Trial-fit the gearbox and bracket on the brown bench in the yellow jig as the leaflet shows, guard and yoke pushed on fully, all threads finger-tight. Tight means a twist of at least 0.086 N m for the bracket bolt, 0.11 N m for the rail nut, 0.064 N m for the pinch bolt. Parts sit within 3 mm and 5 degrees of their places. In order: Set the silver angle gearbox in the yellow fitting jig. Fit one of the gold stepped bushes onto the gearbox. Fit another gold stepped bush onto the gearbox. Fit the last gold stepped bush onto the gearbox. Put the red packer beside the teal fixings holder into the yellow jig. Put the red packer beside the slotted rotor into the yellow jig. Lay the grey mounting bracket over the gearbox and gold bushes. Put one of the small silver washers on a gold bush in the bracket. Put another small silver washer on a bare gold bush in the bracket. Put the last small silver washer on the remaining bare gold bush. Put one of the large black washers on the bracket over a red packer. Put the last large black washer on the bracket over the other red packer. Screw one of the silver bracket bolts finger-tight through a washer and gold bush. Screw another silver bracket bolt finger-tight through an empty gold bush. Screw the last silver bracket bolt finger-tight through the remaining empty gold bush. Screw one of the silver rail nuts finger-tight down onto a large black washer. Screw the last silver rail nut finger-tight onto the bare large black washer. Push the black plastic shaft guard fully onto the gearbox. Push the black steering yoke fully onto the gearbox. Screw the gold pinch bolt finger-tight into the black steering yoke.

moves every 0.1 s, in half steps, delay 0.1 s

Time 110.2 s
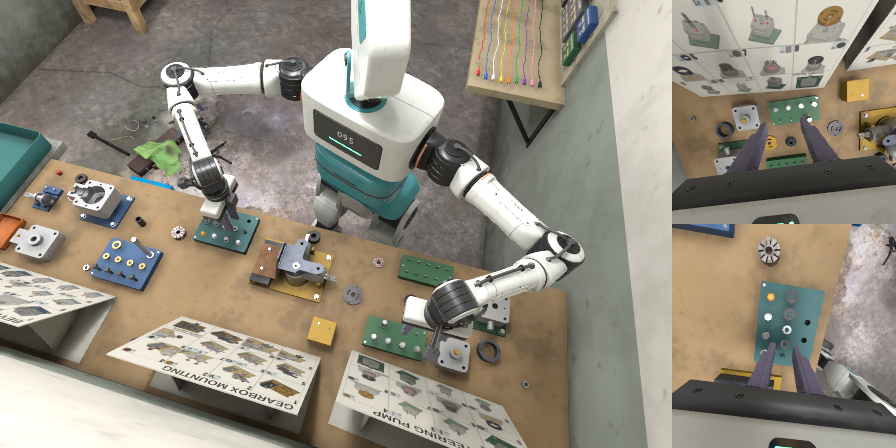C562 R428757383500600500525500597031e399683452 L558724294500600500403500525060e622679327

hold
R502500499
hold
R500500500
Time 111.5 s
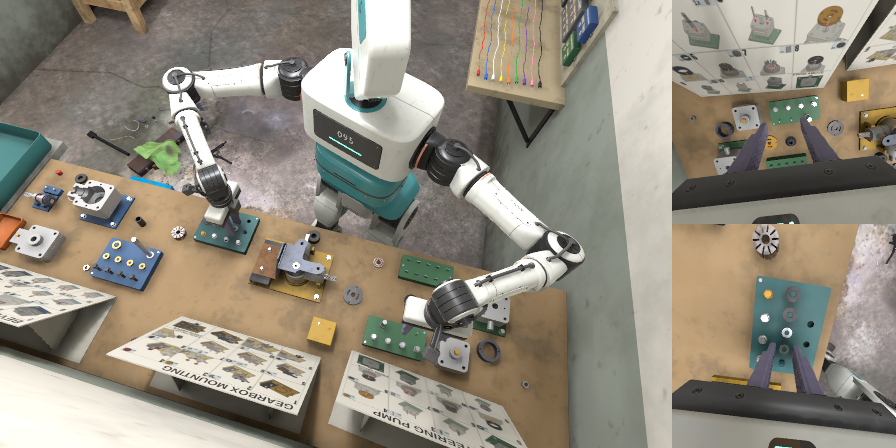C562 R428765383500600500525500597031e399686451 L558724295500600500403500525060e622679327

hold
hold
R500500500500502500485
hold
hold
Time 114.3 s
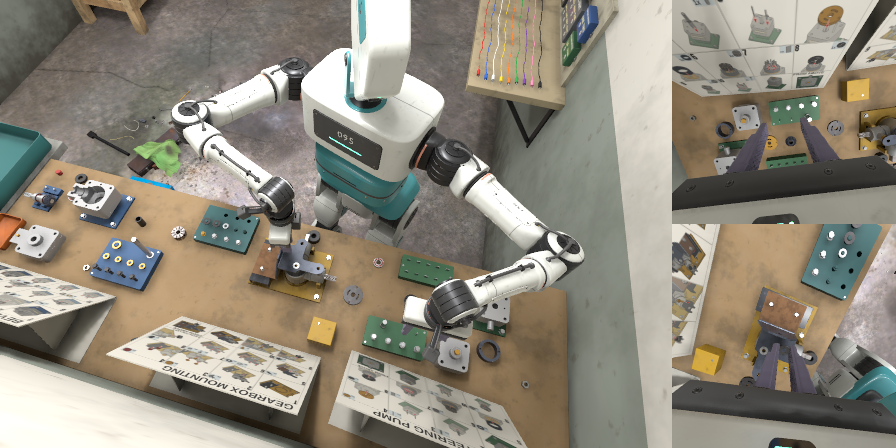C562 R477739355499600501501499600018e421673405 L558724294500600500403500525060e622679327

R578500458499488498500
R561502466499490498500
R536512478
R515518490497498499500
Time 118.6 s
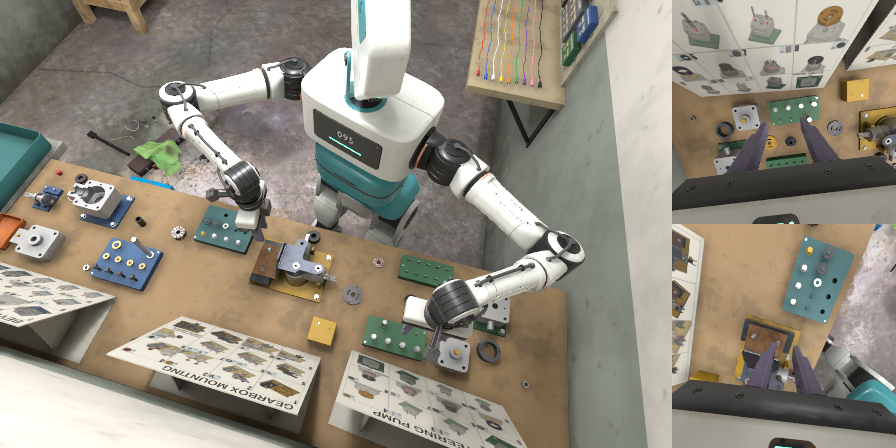C562 R452740368500600500511500599031e407675425 L558724294500600500403500525060e622679327

R403500552500514500500
R404500551501514502500
R411508547503512501500
R420518541503510501500
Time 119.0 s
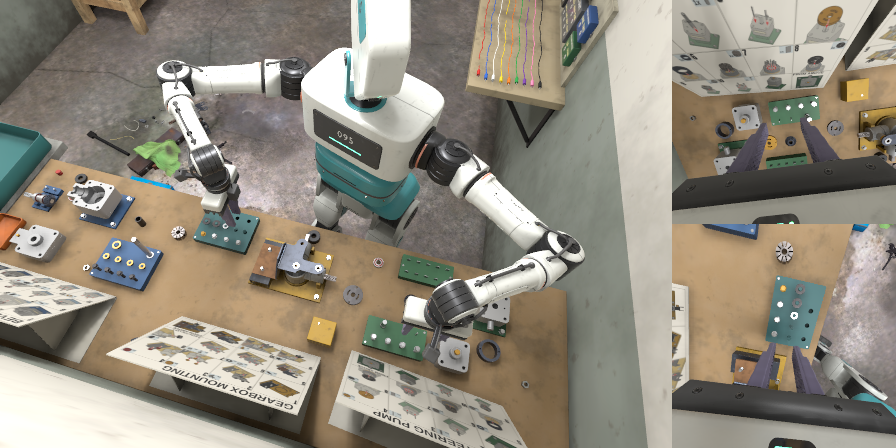C562 R431740379500600499521500598031e400676445 L558724295500600500403500525060e622679327

R444536531501506502500
R467552519501504502500
R485562507
R496560500e499516503
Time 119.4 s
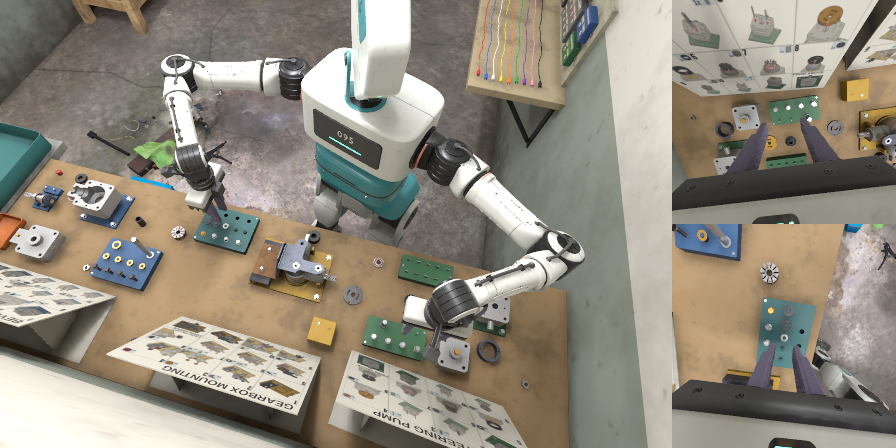C562 R420749385500600501525499597031e399680456 L558724295500600500403500525060e622679327

R500548500e500512500
R502534499e499506498
R502522499e500506500
R499508498
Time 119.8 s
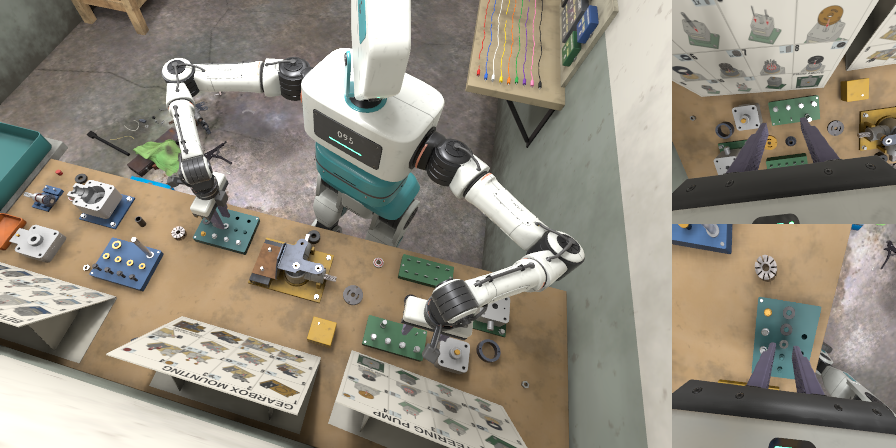C562 R420758385500600501525499597031e399683456 L558724295500600500403500525060e622679327

R500504500
hold
hold
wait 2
R500506500
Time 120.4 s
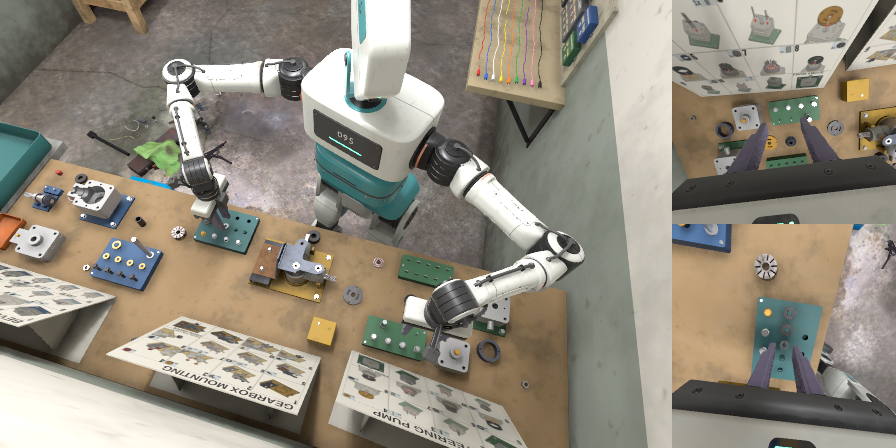C562 R420759385500600501525500597031e399684456 L558724294500600500403500525060e622679327

R500514500497502499500
R500524500
R501528502
R500524500
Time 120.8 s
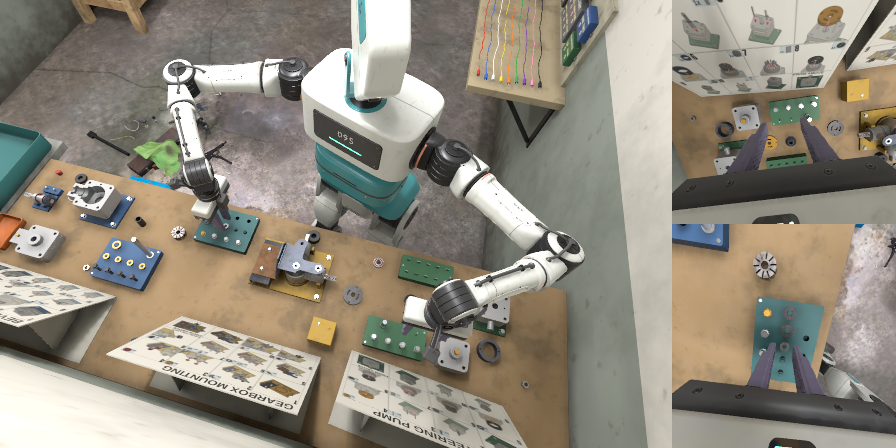C562 R420762385500600499526501597031e399685457 L558724295500600500403500525060e622679327

R500518500
hold
R500502500
hold
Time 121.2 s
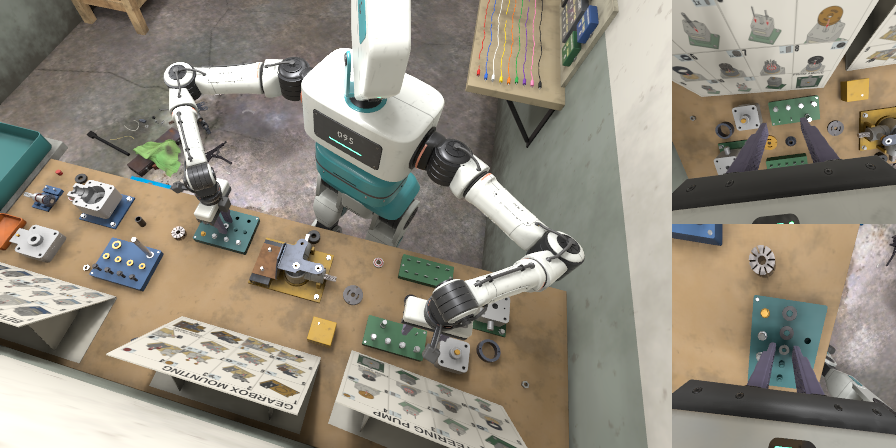C562 R421766385500600499526500597031e399687456 L558724295500600500403500525060e622679327

R500500500500500500485
hold
hold
hold
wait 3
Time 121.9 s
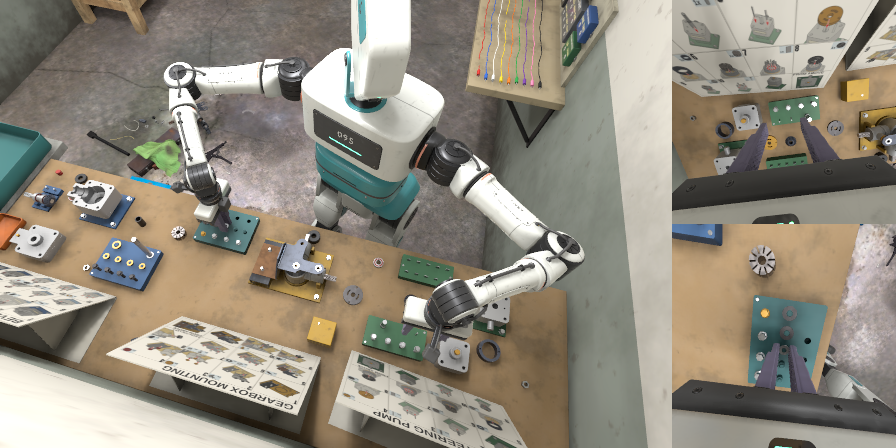C562 R421766385500600499526501597018e399687456 L558724295500600500403500525060e622679327

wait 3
R500486500
R500470500
R500444500
R500422500
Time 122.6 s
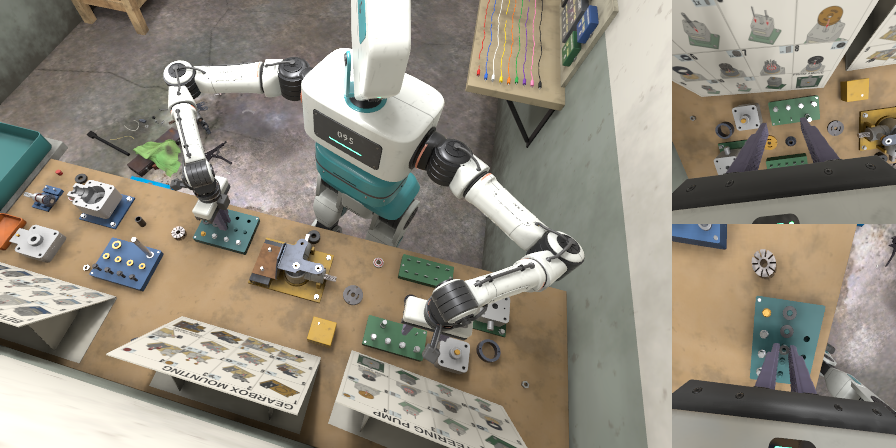C562 R421762385500600499526501597018e399686457 L558724295500600500403500525060e622679327

R506408498500498500500
R518410495502496499500e501462490
R541434486502492499500
R566462477500486500500
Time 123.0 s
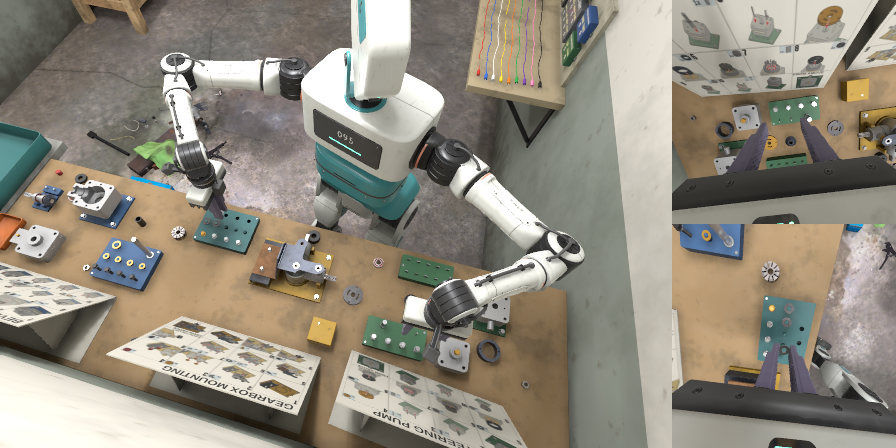C562 R423743384500600499524501597018e399679457 L558724295500600500403500525060e622679327

R586484472500482500500
R597494467500480500500
R602498464500480500500
R603498465500480500500e528486409
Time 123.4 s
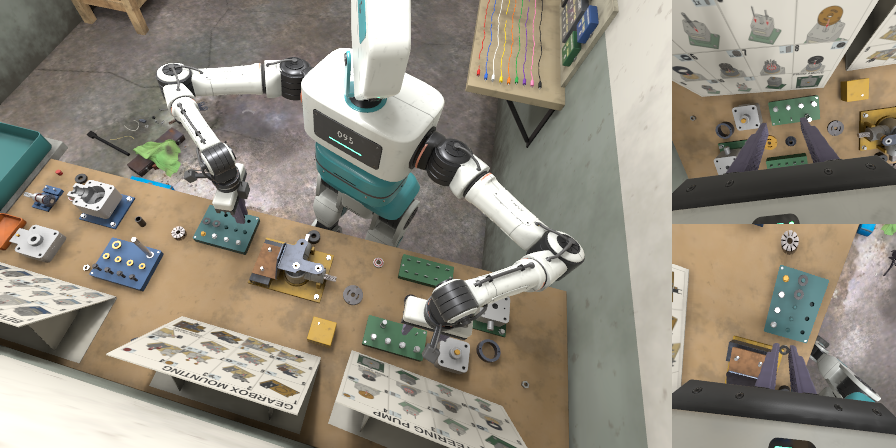C562 R442739377500600499510501599018e401676443 L558724295500600500403500525060e622679327

R603500465500480500500e533486410
R603500465499478498500e542490409
R603498465501478497500
R599498466499480498500
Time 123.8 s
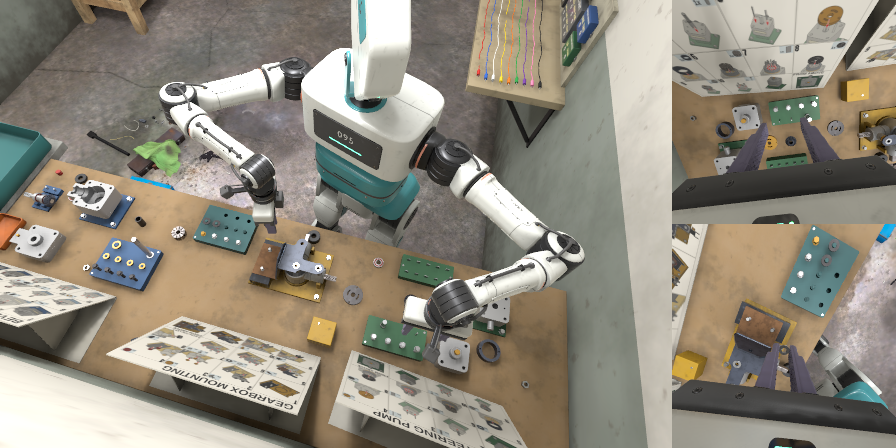C562 R465739370500600500494500600018e408674423 L558724294500600500403500525060e622679327

R586500472499484498500
R567504479499488498500
R539512487499492498500
R516518495
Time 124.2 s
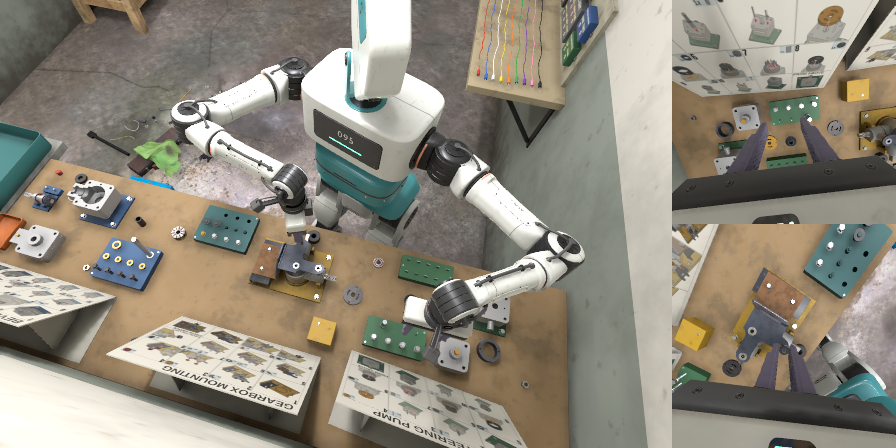C562 R482739364500600500483500599018e419673407 L558724294500600500403500525060e622679327

R503516498500498500500
R502510499
hold
hold
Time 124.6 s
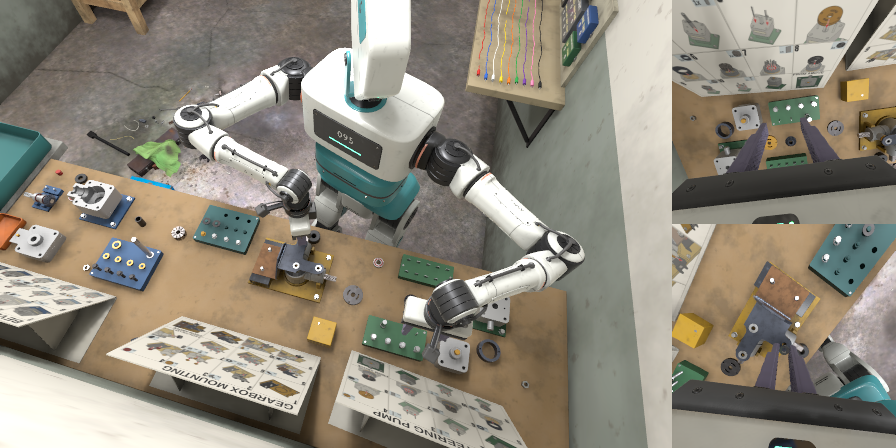C562 R483742364500600500482500598018e421675405 L558724294500600500403500525060e622679327

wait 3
R500508500
R498516501
R498526501
R500532500
